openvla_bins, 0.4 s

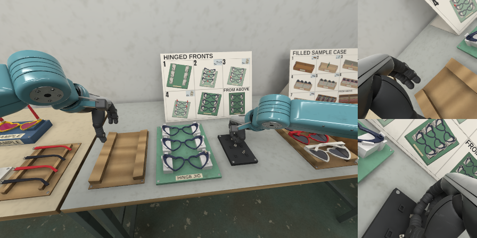R 210 77 534, 0 80 60, -3 -60 80, 0, tips 17 37 105, 19 52 107, 6 44 73. L -218 30 430, 0 81 59, 4 59 -81, 71, tips 15 -4 124, 21 -90 126, 4 -90 126. Base. Camera 393, 0 -80 -60

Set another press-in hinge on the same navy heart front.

125 117 119 128 118 121 0 128 129 128 128 126 127 128 128 126 128 128 128 128 128 128 188 128 128 128 128 128 128 128 128 128 128 128 128
